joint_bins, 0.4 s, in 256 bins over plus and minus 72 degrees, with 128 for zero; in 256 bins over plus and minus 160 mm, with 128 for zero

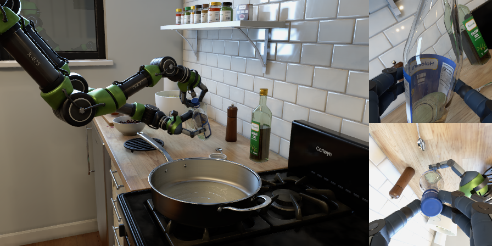R joints -19 29 85 -8 -44 -138, 757 50 231, 44 47 -77, -90 22 -37, 21, tips 0 -20 144, 12 18 146, -12 18 146. L joints 3 30 42 80 -51 -41, 818 121 116, 95 -31 8, -20 -77 -60, 56, tips 0 36 145, 12 -36 146, -12 -37 146. Torso joints 755. Camera 243 -1172 485, 35 90 -25, 93 -35 1

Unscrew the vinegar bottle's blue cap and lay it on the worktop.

128 126 136 128 122 126 12 128 128 128 128 128 128 128 128 128 128 128 129 127 127 129 83 128 128 128 128 128 128 128 128 128 128
